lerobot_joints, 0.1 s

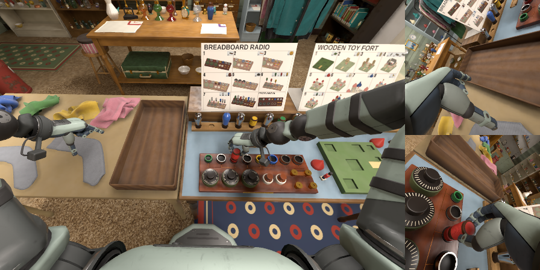R joints 136 23 9 120 -13 -3 -70, 445 -126 856, 0 -1 -100, 50 87 -1, 24, tips 14 21 104, 20 58 106, 4 56 105, -9 36 47. L joints 151 9 -59 118 -62 -18 -54, 402 387 975, 0 0 -100, -86 50 0, 61, tips 12 11 103, 13 -89 104, 5 -36 62, -9 -34 55. Torso joints 671. Base. Camera 127 13 1396, 59 0 -81, 2 -100 1
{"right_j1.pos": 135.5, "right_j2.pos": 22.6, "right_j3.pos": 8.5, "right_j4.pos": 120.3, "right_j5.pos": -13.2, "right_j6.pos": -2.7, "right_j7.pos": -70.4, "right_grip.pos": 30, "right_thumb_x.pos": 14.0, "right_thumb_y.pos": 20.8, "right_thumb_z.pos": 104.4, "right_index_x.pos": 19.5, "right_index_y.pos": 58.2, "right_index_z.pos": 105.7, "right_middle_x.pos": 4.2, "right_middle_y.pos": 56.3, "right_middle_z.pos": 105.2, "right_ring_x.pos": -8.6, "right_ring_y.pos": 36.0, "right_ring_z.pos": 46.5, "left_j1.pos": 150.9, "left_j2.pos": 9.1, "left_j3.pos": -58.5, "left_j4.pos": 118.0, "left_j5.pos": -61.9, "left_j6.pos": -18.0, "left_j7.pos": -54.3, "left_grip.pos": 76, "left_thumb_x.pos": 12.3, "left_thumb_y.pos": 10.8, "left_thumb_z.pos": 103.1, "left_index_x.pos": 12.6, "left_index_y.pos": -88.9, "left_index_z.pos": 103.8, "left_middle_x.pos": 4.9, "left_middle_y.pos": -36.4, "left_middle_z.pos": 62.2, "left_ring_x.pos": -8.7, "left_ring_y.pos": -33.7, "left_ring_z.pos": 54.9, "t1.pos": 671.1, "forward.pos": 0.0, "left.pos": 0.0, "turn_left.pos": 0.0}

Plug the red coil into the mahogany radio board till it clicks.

{"right_j1.pos": 135.9, "right_j2.pos": 22.5, "right_j3.pos": 8.5, "right_j4.pos": 120.2, "right_j5.pos": -13.1, "right_j6.pos": -3.0, "right_j7.pos": -70.1, "right_grip.pos": 31, "right_thumb_x.pos": 14.2, "right_thumb_y.pos": 20.4, "right_thumb_z.pos": 104.3, "right_index_x.pos": 19.4, "right_index_y.pos": 59.0, "right_index_z.pos": 105.6, "right_middle_x.pos": 3.9, "right_middle_y.pos": 57.1, "right_middle_z.pos": 105.1, "right_ring_x.pos": -8.6, "right_ring_y.pos": 35.6, "right_ring_z.pos": 46.9, "left_j1.pos": 150.8, "left_j2.pos": 9.2, "left_j3.pos": -58.5, "left_j4.pos": 118.0, "left_j5.pos": -61.9, "left_j6.pos": -17.9, "left_j7.pos": -54.4, "left_grip.pos": 76, "left_thumb_x.pos": 12.4, "left_thumb_y.pos": 10.8, "left_thumb_z.pos": 103.2, "left_index_x.pos": 12.6, "left_index_y.pos": -89.8, "left_index_z.pos": 103.7, "left_middle_x.pos": 4.9, "left_middle_y.pos": -36.4, "left_middle_z.pos": 62.3, "left_ring_x.pos": -8.7, "left_ring_y.pos": -33.7, "left_ring_z.pos": 54.6, "t1.pos": 671.3, "forward.pos": 0.0, "left.pos": -0.2, "turn_left.pos": 0.0}
